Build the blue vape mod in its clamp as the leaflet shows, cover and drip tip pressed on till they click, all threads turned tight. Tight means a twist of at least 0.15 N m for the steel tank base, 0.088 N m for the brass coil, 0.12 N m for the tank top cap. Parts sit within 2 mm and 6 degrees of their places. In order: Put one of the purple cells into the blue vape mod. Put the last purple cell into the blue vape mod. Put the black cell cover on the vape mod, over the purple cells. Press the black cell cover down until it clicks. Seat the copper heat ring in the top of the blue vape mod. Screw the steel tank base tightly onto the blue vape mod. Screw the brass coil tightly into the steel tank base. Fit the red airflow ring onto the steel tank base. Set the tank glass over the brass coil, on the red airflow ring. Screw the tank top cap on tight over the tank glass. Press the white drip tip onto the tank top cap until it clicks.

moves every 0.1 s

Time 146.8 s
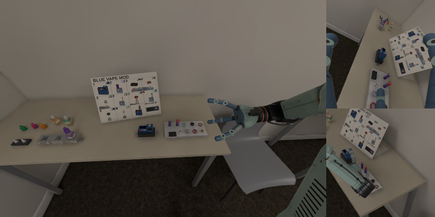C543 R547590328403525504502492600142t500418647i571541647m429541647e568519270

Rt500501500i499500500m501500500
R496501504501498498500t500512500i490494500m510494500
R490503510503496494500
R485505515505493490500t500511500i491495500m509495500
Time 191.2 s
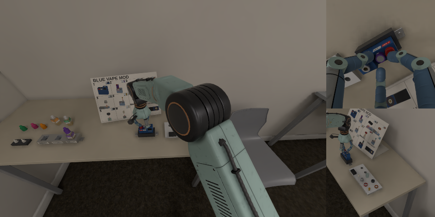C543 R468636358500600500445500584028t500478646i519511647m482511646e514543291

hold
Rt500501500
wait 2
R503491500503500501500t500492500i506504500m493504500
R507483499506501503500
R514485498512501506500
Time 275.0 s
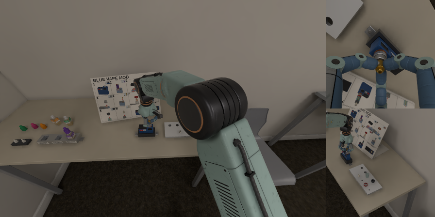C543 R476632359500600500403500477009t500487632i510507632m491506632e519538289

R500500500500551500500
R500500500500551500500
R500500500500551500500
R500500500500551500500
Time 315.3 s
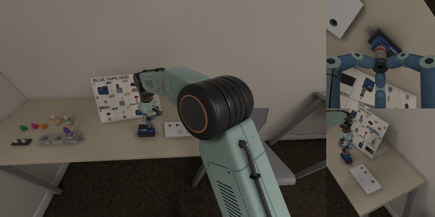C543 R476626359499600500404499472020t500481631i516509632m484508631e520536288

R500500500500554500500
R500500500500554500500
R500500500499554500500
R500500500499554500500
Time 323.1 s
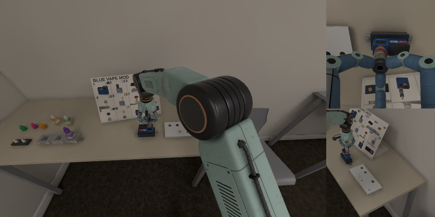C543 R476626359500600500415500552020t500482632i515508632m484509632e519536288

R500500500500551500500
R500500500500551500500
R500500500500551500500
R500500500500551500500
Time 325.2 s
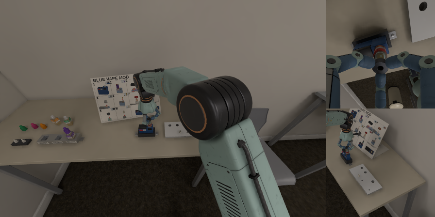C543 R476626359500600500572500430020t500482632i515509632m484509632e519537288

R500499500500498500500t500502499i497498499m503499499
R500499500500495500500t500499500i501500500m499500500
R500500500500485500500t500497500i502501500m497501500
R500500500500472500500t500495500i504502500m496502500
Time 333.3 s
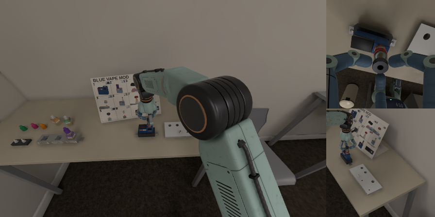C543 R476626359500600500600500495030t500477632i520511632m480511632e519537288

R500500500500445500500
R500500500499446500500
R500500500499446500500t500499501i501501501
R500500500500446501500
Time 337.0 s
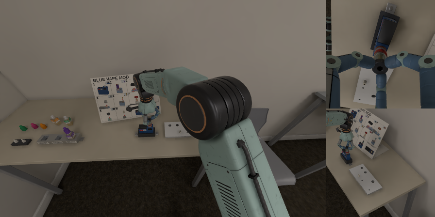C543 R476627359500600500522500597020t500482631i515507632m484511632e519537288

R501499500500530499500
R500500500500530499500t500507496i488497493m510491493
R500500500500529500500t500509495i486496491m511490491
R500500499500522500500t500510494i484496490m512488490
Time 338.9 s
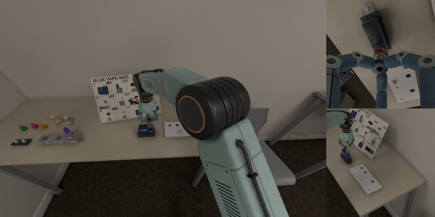C543 R476627359501600500574500568020t500482631i515506632m484512632e519537289

Rt500499500i501500500m499500500
Rt500497500i503502500m497501500
Rt500495500i504503500m496502500
Rt500493501i507506500m493502500
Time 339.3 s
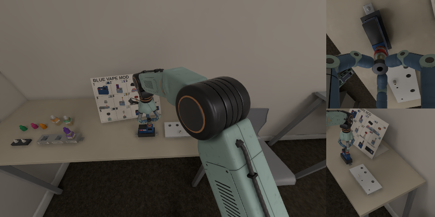C543 R476627359501600500574500567026t500479632i518507632m482513632e519537289

Rt500495501i506506501m494501501
Ri504504501m497499501
hold
Ri500501500
hold
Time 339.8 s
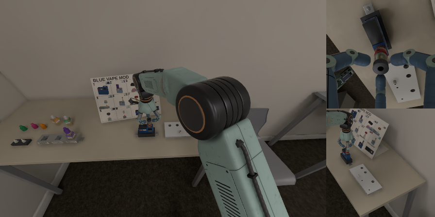C543 R476627359500600500574500567037t500474633i523512633m477513633e519537289

hold
hold
R503491499502497501500t500505500i496498500m505497499
R507483499504494502500
R515486499509491503500i496498500
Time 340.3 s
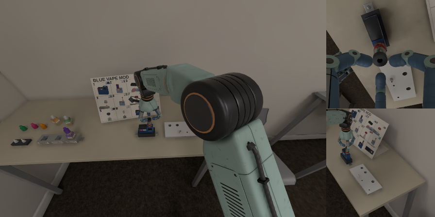C543 R477623359499600503571499570030t500477633i520512633m480511632e521534286

R522494499514488504500t500501499i498499499m502499499
R524500498517487504500t500504497i493496496m507496496
R524504498519487504500t500500499i497498499m503498499
R523506498519486503500t500505498i492495496m508495496
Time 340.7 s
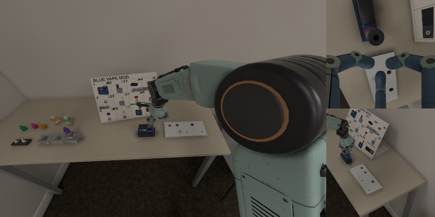C543 R488623359489595530555481581020t500480631i515509630m486508630e531522275

R523508498518485501500t500499502i502501502m497502502
R524510498516484498500
R525511499513482495500i505503503
R526512500509480492500m497502502
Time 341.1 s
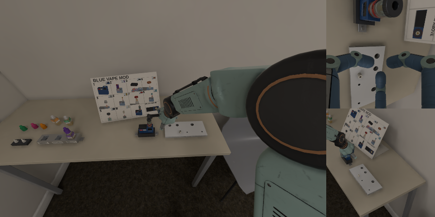C543 R498626359483588545535462586023t500480632i517509632m484510632e537517269

R528513500504480490500
R527513501498481489500
R524512501493482488500
R521511501488483488500
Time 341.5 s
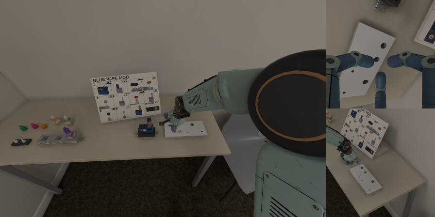C543 R510632359485592537498463593025t500480632i518510632m483510633e540519272

R519511502485484488500
R518512502484486489500
R518514502483486490500
R517516502484486492500
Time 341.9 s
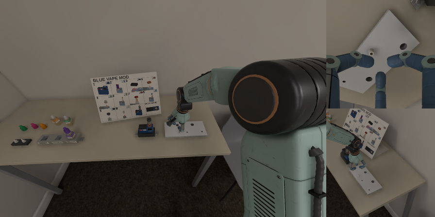C543 R518637359494599514476485596025t500480632i518510632m483510633e539525282

R516519502486487493500
R512520501492490496500
R506518500497492498500
R502511500
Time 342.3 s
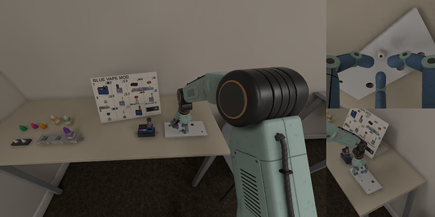C543 R523646359500600500459500591025t500480632i518510632m483510633e538532290

R500503500500499500500
R500500500
hold
R500501500
R500504500
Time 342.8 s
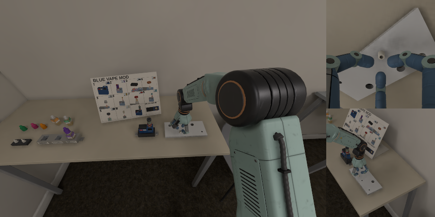C543 R523647359500600500459500591025t500480632i518510632m483510633e538533291

R499509500
R499513500
R500515500
R500512500
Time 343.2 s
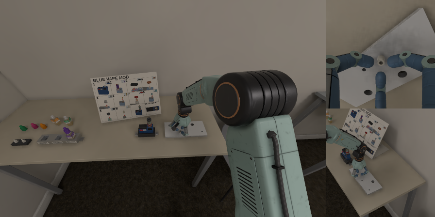C543 R523652359500600500459500591025t500480632i518510632m483510633e538535293

R500508500
R500504500
R500501500
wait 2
Rt500506500i496498500m504497500
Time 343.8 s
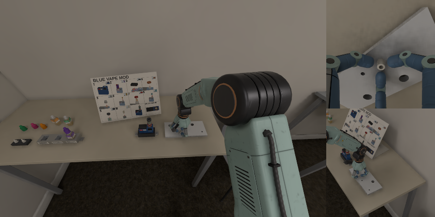C543 R523654359500600500459500591025t500480632i518510632m483510633e538536294

hold
Ri496498500m504497500
Rt500504500i496498500m505497500
Rt500504500i496498500m505498500
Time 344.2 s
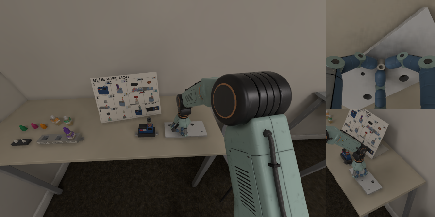C543 R523654359500600500459500591014t500486632i514508632m487507633e538536294

Rt500504500i496498500m505498500
Rt500502500i498499500m502499500
Rt500502498i495497497m505497496
Rt500506495i490494492m510494492
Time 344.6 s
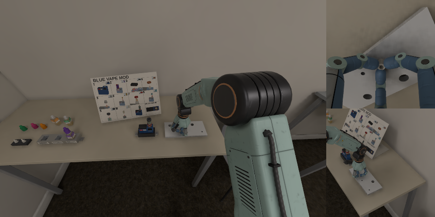C543 R523654359500600500459500591010t500488633i512507633m489506633e538536294

Rt500509493i487492489m513492488
Rm512493490
hold
hold
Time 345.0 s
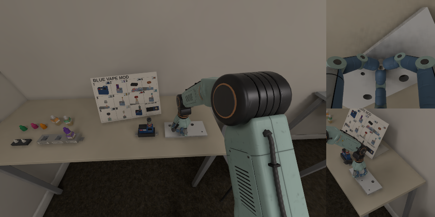C543 R523654359500600500459500591008t500489632i511506632m490506632e538536294

R499490500i488494490
R496478500
R486469500
R476463500
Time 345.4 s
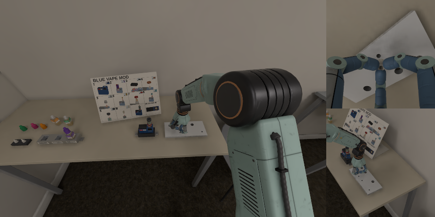C543 R520646359500600500459500591008t500489632i511506632m490506632e537533290

R467463500
R462466500
R458468500
R457469501
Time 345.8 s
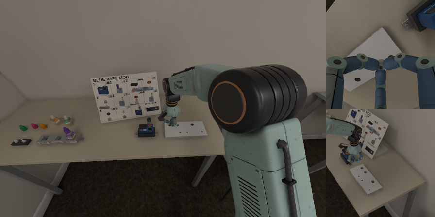C543 R504630359500600500459500591008t500489632i511506632m490506632e532530286

R456471501
R457474500
R456478500
R459486500
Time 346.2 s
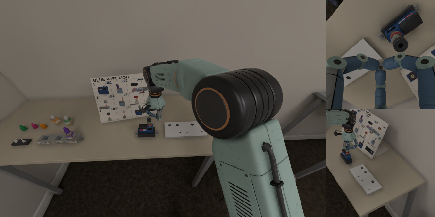C543 R484618359500600500459500591008t500489632i511506632m490506632e524532285

R472500500
R486510500
R495508501
R499504501
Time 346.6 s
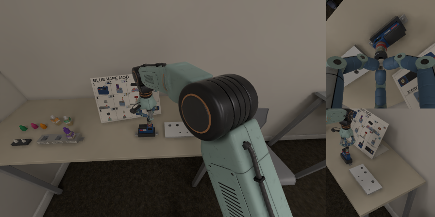C543 R476620358500600500459500591008t500489632i511506632m490506632e520535287

R500501500
hold
hold
R501501501
R502503501
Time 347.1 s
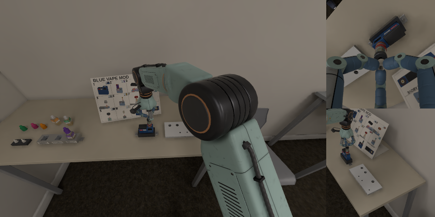C543 R476620359500600500459500591008t500489632i511506632m490506632e520535287

R501505500
R501505500
R500505500
R500505500i487494490m511492490
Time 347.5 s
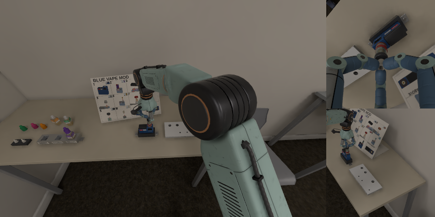C543 R477622359500600500459500591008t500489632i511506632m490506632e520536288

R500506500
R500508500
R500509500
R500511500
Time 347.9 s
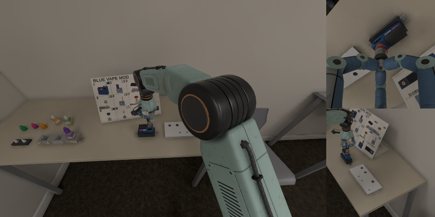C543 R476623359499600500459499591008t500489631i512506631m490506631e520536288

R500512500
R500514500i488493492m512493491
R500501501
hold
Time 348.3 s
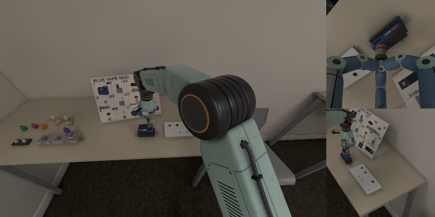C543 R476623359499600500459500591009t500489631i512507631m490506631e520536288

hold
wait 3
R500499500
R500498500
R500498500
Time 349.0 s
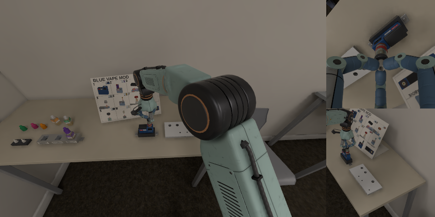C543 R477623359500600500459500591008t500489631i512506632m490506631e520536288

R500498500
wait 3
Rt500504497i493496496m506496496
Rt500500499i499500500m501500500
Rt500498500i502501500m498501500
Rt500496500i504502500m496502500
Rt500492500i506504499m494504499
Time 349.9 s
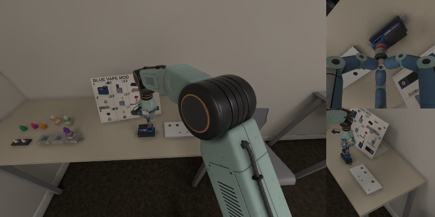C543 R477622359500600500459500591012t500487632i513507632m488507632e520536288

Ri506503500m494503500
Rt500495501i503502501
Rm498501501
hold
hold
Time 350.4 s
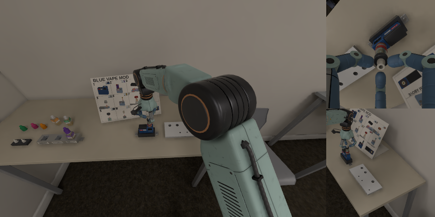C543 R477622359500600500459500591025t500479633i518510633m483510632e520536288

R500492499501498500500t500490501i508505500m491505501
R501484498503495501500
R503480494506491502500t500491500
R505480490508489503500i504502500m496502500
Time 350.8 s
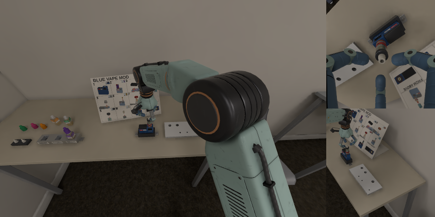C543 R477617358498600505452495587042t500470633i525514633m475514633e522531283

R507482487509488504500
R508485485510487504500
R509489484510486503500
R509492484510486502500
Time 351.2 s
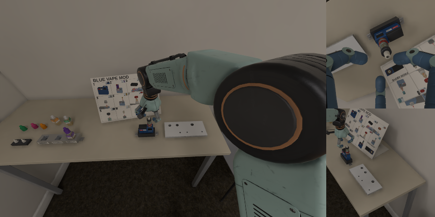C543 R480610352490598519436479574046t500469633i526515633m474515633e530520271

R509494483510487501500
R509495482511487501500
R510496481511487501500
R511496481511488501500
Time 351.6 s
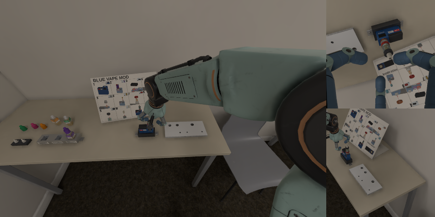C543 R484608344483593532424467555046t500469633i527515633m474515633e538513259

R510497480511489500500
R510498480510489500500
R509499483507492500500
R508499487504495499500
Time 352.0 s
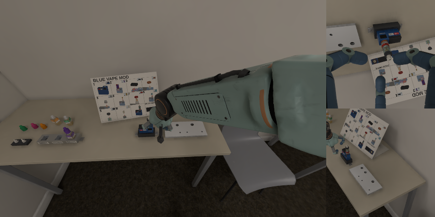C543 R489606337477587543417460538046t500469633i527515633m474515633e545509247

R504500493502497499500
hold
R500500500
hold
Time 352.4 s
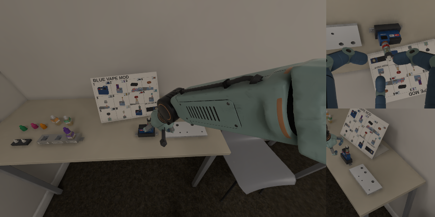C543 R490606335477587544415460535046t500469633i527515633m474515633e547508245

hold
hold
hold
hold
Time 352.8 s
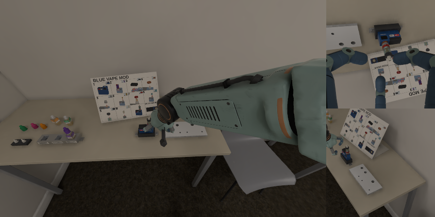C543 R490606335477587544415460535046t500469633i527515633m474515633e547508245

hold
hold
hold
hold
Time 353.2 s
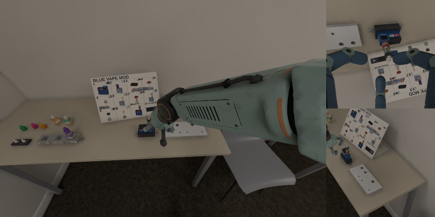C543 R490606335477587544415460535046t500469633i527515633m474515633e547508245

done
